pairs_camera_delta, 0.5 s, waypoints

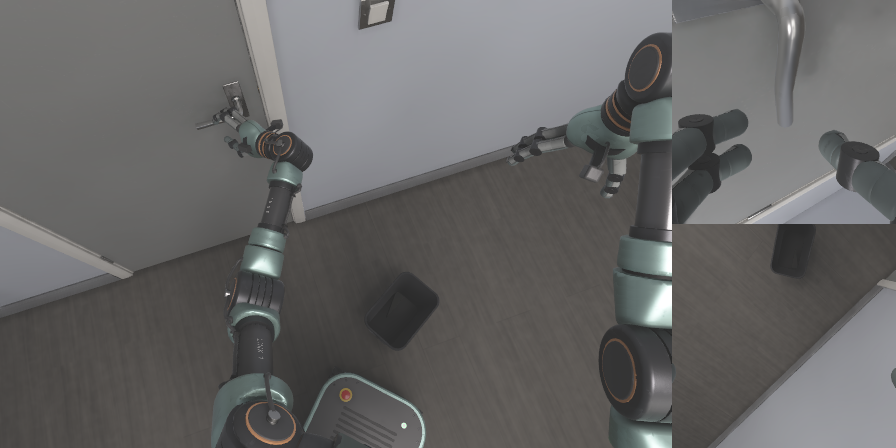R 354 -83 656, -1 33 94, -90 -42 14, 126, tips 0 -75 146, 12 74 147, -12 74 147. L -270 -230 1023, -75 -34 56, 16 73 66, 41, tips 0 30 146, 12 -29 146, -12 -27 146. Camera 1943, 1 -33 -94

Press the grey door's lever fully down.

R: position x=+0 y=+0 z=+0 | L: position x=-52 y=-22 z=+38 rotation rx=+0.3 ry=-0.1 rz=-0.1 grip=-6 thumb thumb_x=+0 thumb_y=-3 thumb_z=+0 index index_x=+0 index_y=+3 index_z=+0 middle middle_x=+0 middle_y=+1 middle_z=+0
